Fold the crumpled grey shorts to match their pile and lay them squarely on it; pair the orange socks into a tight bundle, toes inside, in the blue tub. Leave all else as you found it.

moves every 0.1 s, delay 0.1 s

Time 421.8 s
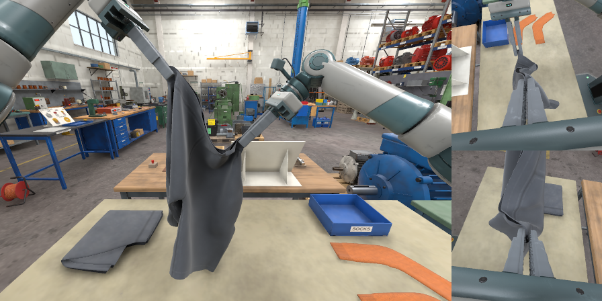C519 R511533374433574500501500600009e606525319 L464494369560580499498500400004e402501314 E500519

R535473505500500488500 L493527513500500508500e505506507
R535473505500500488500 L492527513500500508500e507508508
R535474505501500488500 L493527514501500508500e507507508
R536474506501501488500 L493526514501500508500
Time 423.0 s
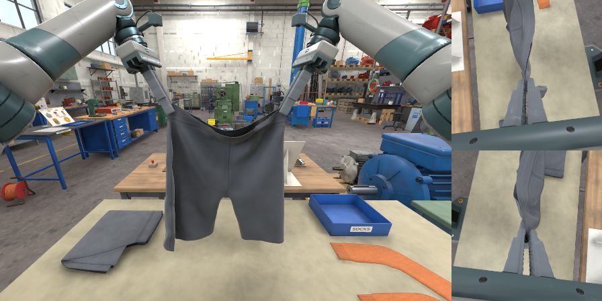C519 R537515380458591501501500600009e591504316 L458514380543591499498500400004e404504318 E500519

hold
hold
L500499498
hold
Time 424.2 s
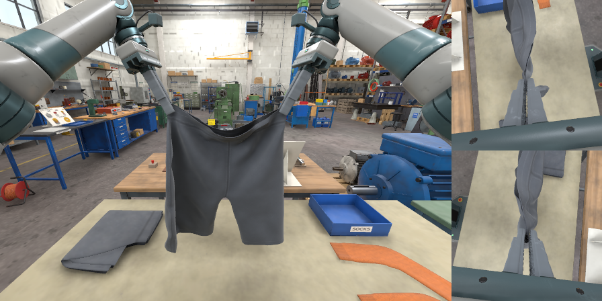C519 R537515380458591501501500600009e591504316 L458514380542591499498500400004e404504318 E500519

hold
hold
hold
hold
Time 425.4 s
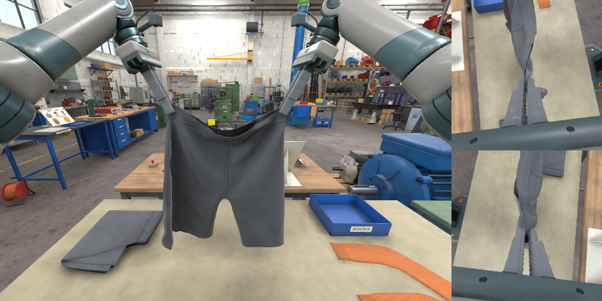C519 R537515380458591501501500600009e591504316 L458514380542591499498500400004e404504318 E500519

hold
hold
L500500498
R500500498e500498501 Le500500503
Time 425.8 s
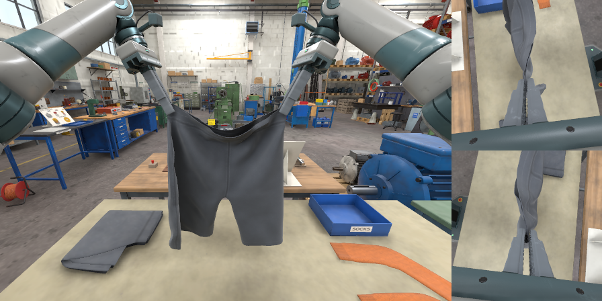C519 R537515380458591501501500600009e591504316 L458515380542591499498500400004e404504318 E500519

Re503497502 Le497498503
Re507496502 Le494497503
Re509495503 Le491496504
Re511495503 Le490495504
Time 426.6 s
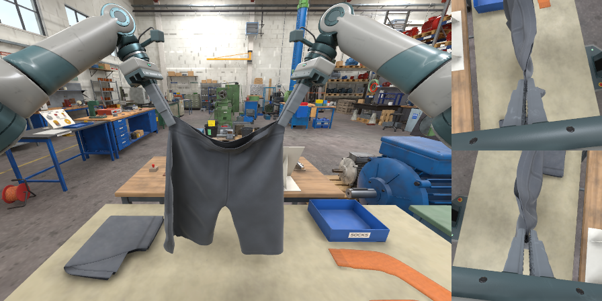C519 R537525379458591501501499600009e599510316 L459525380542591499498500400004e396511318 E500519

Re513490503 Le487490503
Re512490503 Le488490503
Re511490503 Le489490503
Re510490503 Le490490503
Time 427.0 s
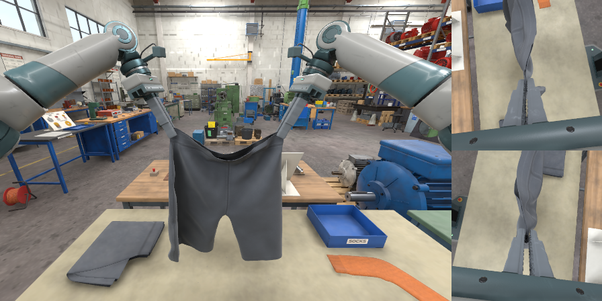C519 R537534379458591501501499600009e604515316 L459533380542591499498500400004e391516319 E500519

Re509490503 Le491490503
Re509490503 Le491490503
Re509489503 Le492490503
R500498498e508489503 Le492489503
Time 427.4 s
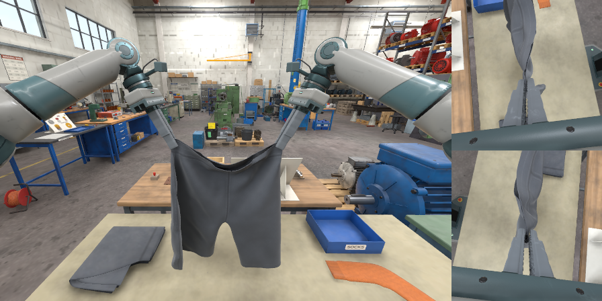C519 R537542379458591501501500600009e608520316 L459542380542591499498500400004e387521319 E500519

Re507489503 Le492489503
Re506490503 Le494491503
R500498498 L500498498
Re502495502 Le499495502
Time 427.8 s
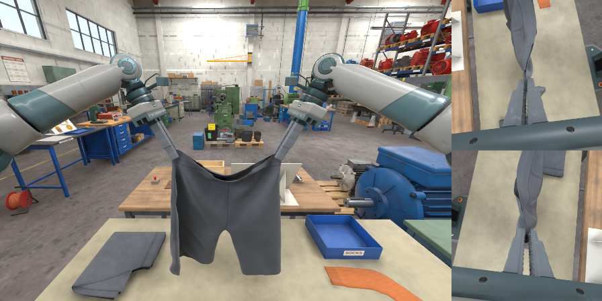C519 R537550379458591501501500600009e611525316 L458550380542591499498500400004e384526319 E500519

hold
Re499497502 Le501497502
hold
hold
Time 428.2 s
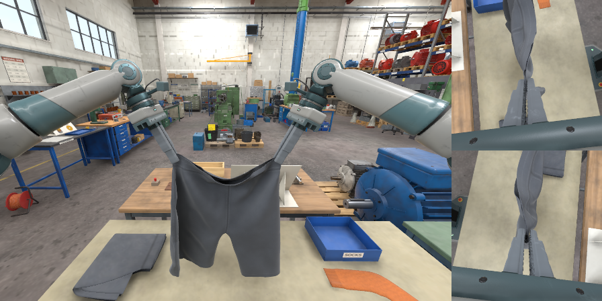C519 R537552379458591501501500600009e612525316 L458552380543591499498500400004e383526319 E500519

hold
hold
hold
hold
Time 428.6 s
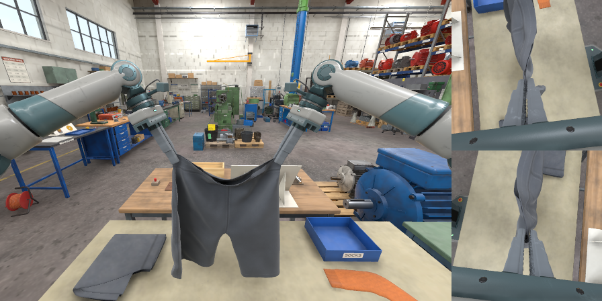C519 R537552379458591501501500600009e612526316 L458552380542591499498500400004e383527319 E500519

R504499511505501499500 L502499511505499501500
R508500523510501498500 L503499523510499502500
R511500533514502497500 L505500533514499503500
R512501537515501497500 L505500538516499503500
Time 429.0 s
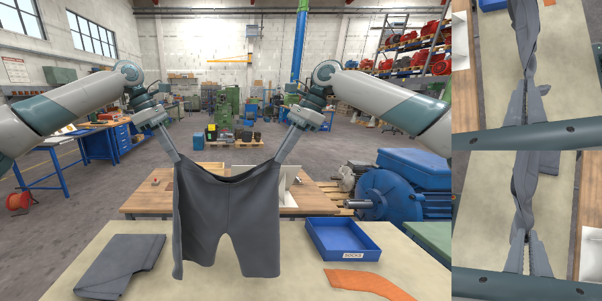C519 R539552385460591508502492600009e612526316 L459552386541591507499508400004e385526320 E500519

R512501538516502497500 L505501539517498503500
R512500538516502497500e499502501 L505500539517498503500e509500505
R512500538517502497500e500502501 L505500538517498502500e508500505
R512499538517502497500e500504502 L505499538517499502500
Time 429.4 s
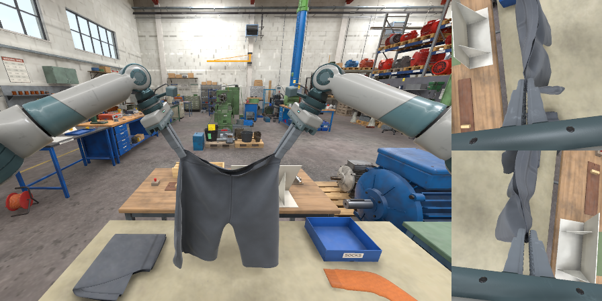C519 R543553399463589527503473596009e612526316 L461553401538589526500528404004e387526321 E500519

R512499538517502497500e500505502 L504499538517499503500
R512499538517501497500e500506503 L504499538517498503500
R512499538517501497500e500507503 L505500539517498503500
R512499538517502497500e500508503 L505499538517498502500
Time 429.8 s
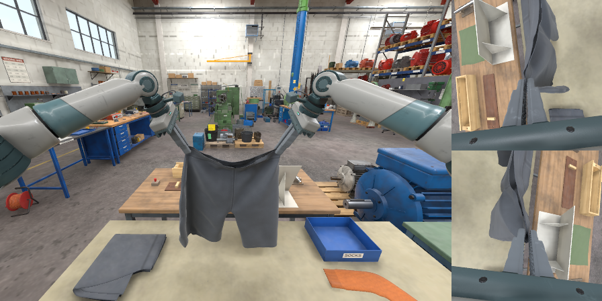C519 R547554412467584543503456590009e613528316 L463554414534584542500545410004e389527322 E500519

R512499538517502497500 L505499538517499502500
R512499538517502497500 L504498538517498503500
R511498537517502497500 L504498538517498503500
R511498537517502497500 L505498538517498503500
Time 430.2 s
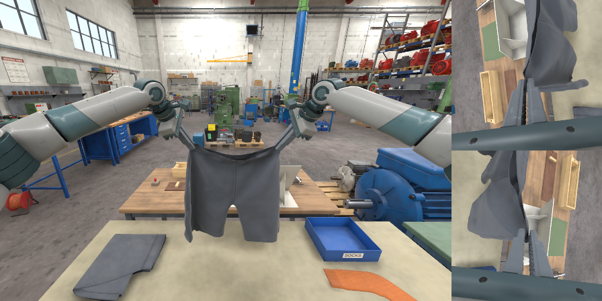C519 R551554423470577556503442581009e613531317 L464553425532577555500558419004e392529325 E500519

R512498537517502497500 L505498537517499503500
R512498537517502497500 L505498537517499503500
R512498537517502497500e496511506 L504497537517499502500e512510509
R511497535516501497500 L504497535517498502500e513509509
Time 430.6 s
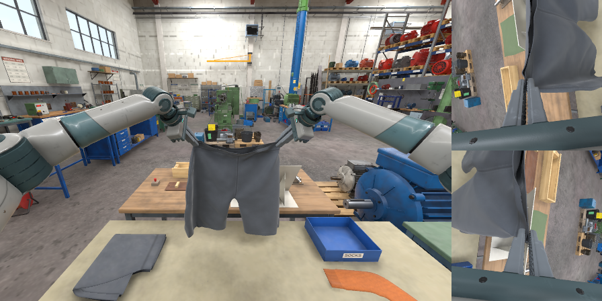C519 R554554436474567570502428570008e613534318 L466553437529567568499572430004e395532327 E500519

R508497524512501497500 L503497524
R504497512 L501498512507499501500
hold
L499498499
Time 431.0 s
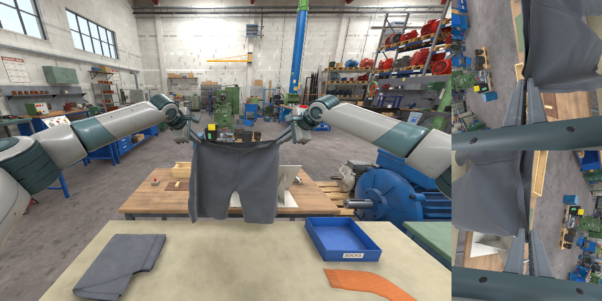C519 R556554442476560576501422562008e613536318 L467553444527560575499578438004e397533328 E500519

R499498498
L499499498501500500500
hold
hold
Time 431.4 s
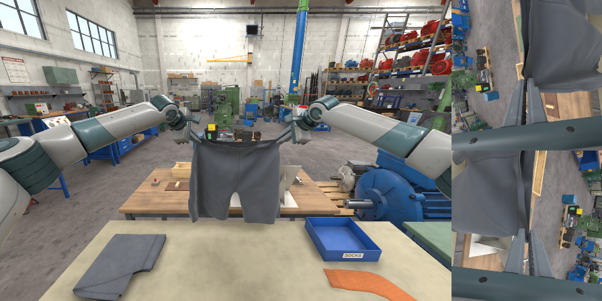C519 R556554443476560576501422562008e613536319 L467553444527560576499579438004e397533328 E500519

hold
L499498498
hold
R500498498 E500512
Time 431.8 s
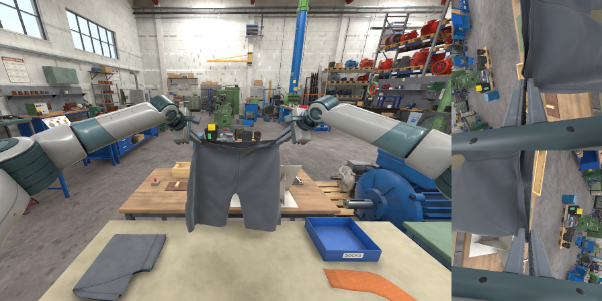C519 R556554443476560576501422562008e613536319 L467553444527560576499579438004e396533328 E500519

E500538
E500568
E500588
E500586
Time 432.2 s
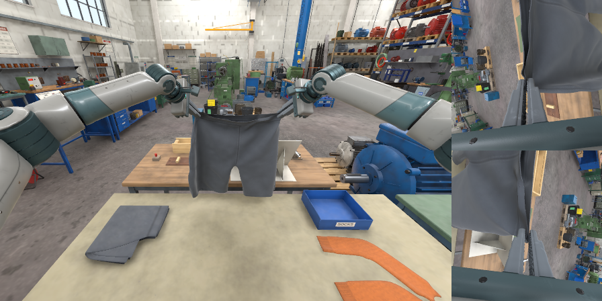C532 R556549444476560576501422562008e613531320 L467548445527560576499579438004e396528329 E500532

E500562
hold
hold
hold
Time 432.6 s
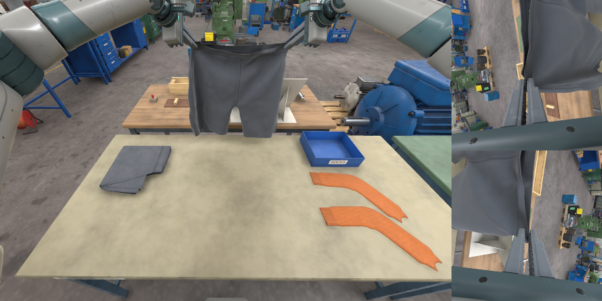C545 R556545446476560576501422562008e613527322 L467544447527560576499579438004e396524331 E500544

hold
hold
hold
hold
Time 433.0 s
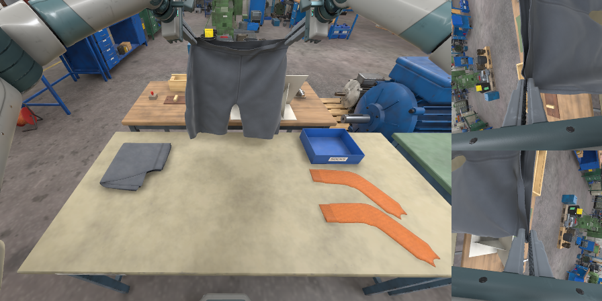C545 R556545446476560576501422562008e613527322 L467544448527560576499579438004e396524331 E500545

hold
hold
hold
hold
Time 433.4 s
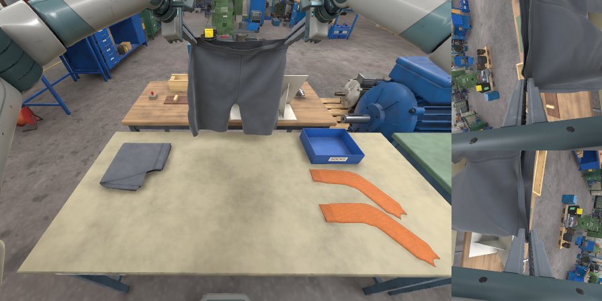C545 R556545446476560576501422562008e613527322 L467544448527560576499579438004e396524331 E500545

hold
hold
hold
hold
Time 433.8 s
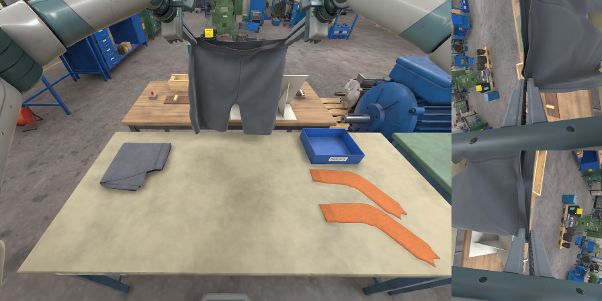C545 R556545446476560576501422562008e613527323 L467544448527560576499579438004e396524331 E500545

hold
hold
hold
hold
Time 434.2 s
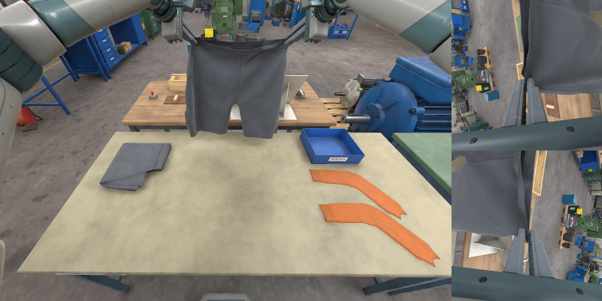C545 R556545446476560576501422562008e613527323 L467544448527560576499579438004e396524331 E500545

hold
hold
hold
hold
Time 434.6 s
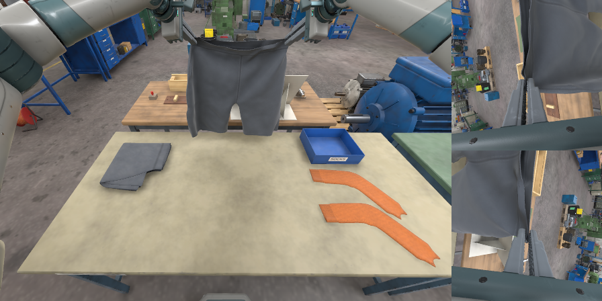C545 R556545446476560576501422562008e613527323 L467544448527560576499579438004e396524331 E500545

hold
hold
hold
hold
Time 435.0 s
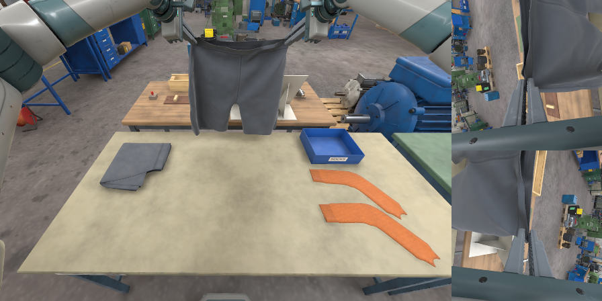C545 R556545446476560576501422562008e613527323 L467544448527560576499579438004e396524331 E500545

hold
hold
hold
hold
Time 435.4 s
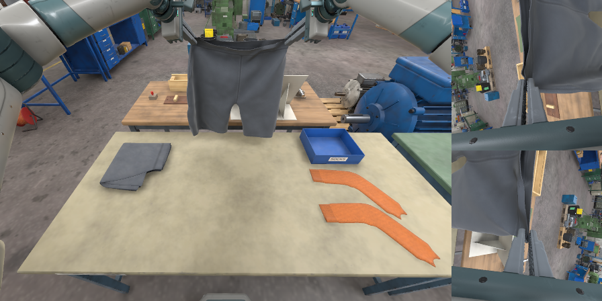C545 R556545446476560576501422562008e613527323 L467544448527560576499579438004e396524331 E500545

hold
hold
hold
hold
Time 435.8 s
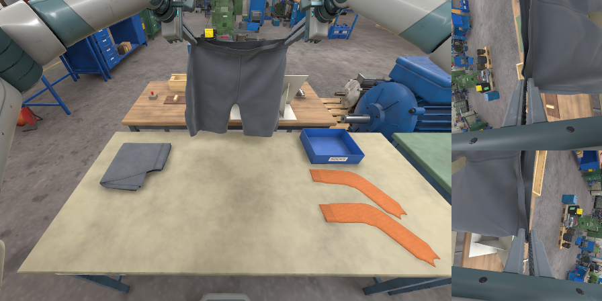C545 R556545446476560576501422562008e613527322 L467544448527560576499579438004e396524331 E500545

hold
hold
hold
hold
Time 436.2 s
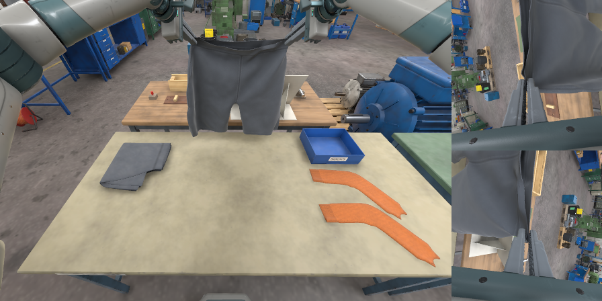C545 R556545446476560576501422562008e613527323 L467544448527560576499579438004e396524331 E500545

hold
hold
hold
hold
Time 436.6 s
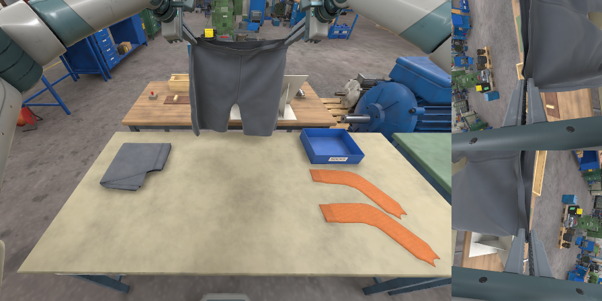C545 R556545446476560576501422562008e613527323 L467544448527560576499579438004e396524331 E500545

hold
hold
hold
hold
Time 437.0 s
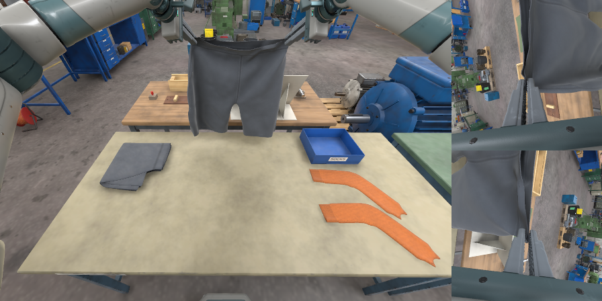C545 R556545446476560576501422562008e613527323 L467544448527560576499579438004e396524331 E500545

hold
hold
hold
hold
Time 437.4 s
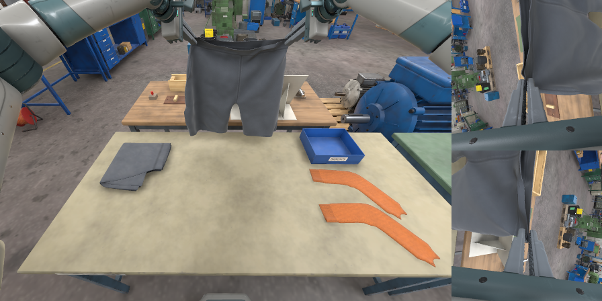C545 R556545446476560576501422562008e613527323 L467544448527560576499579438004e396524331 E500545

hold
R499512491 L499512491500499500500
R499526483499501500500 L499525483499499501500
R500537475498502499500 L499536476498499501500
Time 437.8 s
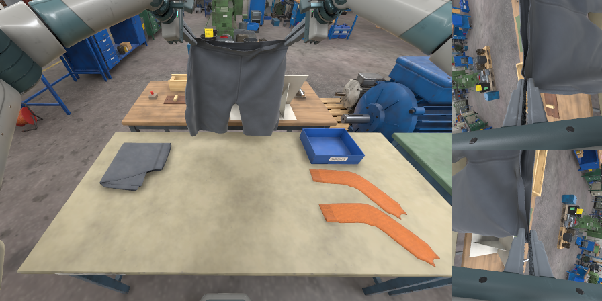C545 R556548445476560576501422562008e615529322 L467548446526560576499579438004e394526331 E500545

R500539471 L500539472498499501500
R499539468498501499500 L499540469498498501500e482515495
R499539466498501499500 L499540466498498501500e482513494
R499538463497501499500 L499538463497499501500
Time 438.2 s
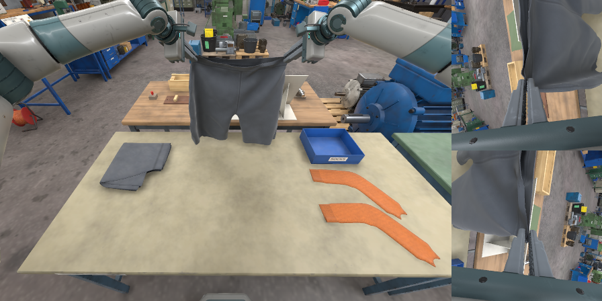C545 R556563434478562575501423564008e622534317 L466562436524562575499577436004e388530329 E500545

R499538461496501499500e518511487 L499537460496499501500
R499535458496501499500 L499537457496499501500
R500536455495501499500 L498536455496499501500
R500536452495501499500 L499536453496500501500
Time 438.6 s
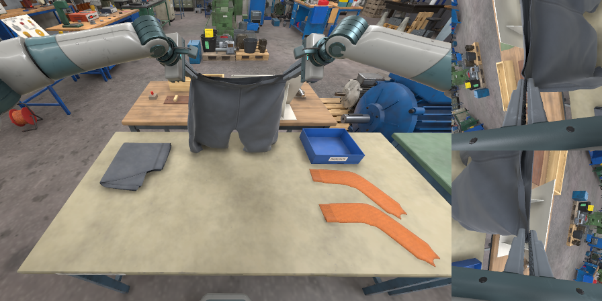C545 R556573423480565573501425567008e629537313 L466573424522565573499575434004e381534326 E500545

R499536451495500499500 L499536451495500501500
R499538449494500499500 L499538450494500501500
R499539448493500500500 L498539449493499501500e487511493
R499541447492501500500 L498541447492499501500
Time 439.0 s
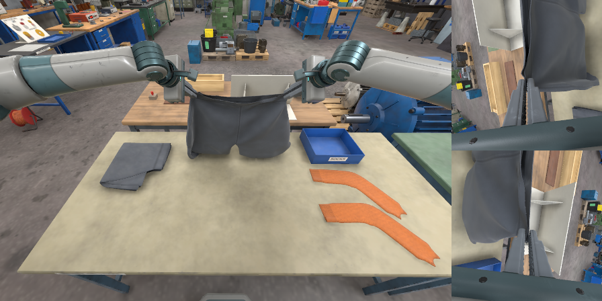C545 R556587405481570569501430572008e635542307 L466587407521570569499570429004e375538323 E500545

R500542446492501499500e514512486 L499543446492499501500
R499543445492501499500e511511488 L499543444492499501500
R499543444492501499500 L499544444492499501500
R499544444492501499500 L498545444492499501500
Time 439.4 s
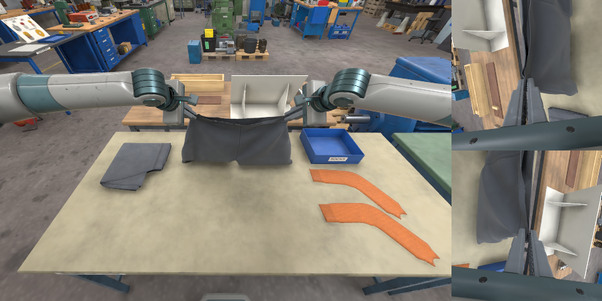C545 R555600391482575564502436576008e639546302 L466599392520575563499565424004e372543322 E500545

R499544444492500499500 L498545445492499501500
R499545445492500499500 L499545445492500501500
R500546446492501499500 L499545447492500502500
R499546447492501499500e504514494 L499546447492500501500e499522499
